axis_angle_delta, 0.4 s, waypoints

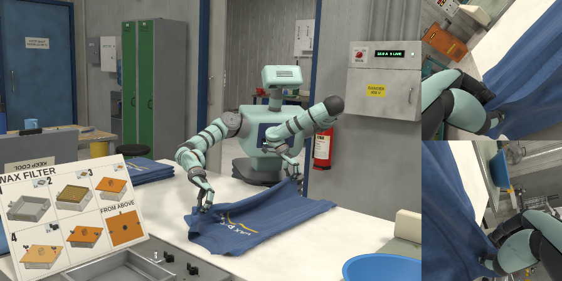R 722 -439 892, 46 -27 -85, 79 56 25, 3, tips 13 33 103, 18 49 105, 3 48 105. L 360 0 889, 5 3 -100, -77 -64 -6, 1, tips 14 -35 102, 18 -48 104, 4 -49 104. Base. Camera 2020 -615 1386, -97 15 -19, 15 99 3

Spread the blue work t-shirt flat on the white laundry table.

right position: 2.9 2.3 3.2; rotation: 0.07 -0.99 -0.07 6.1; gripper: 0.0; thumb: 0.1 1.3 -0.5; index: -0.1 -1.0 -0.4; middle: 0.0 -0.5 -0.2
left position: 2.6 2.2 3.2; rotation: 0.55 -0.75 0.37 1.2; gripper: 0.0; thumb: 0.1 -1.0 -0.4; index: 0.0 0.8 -0.3; middle: 0.0 0.3 -0.1
base: 0.0 0.0 0.0
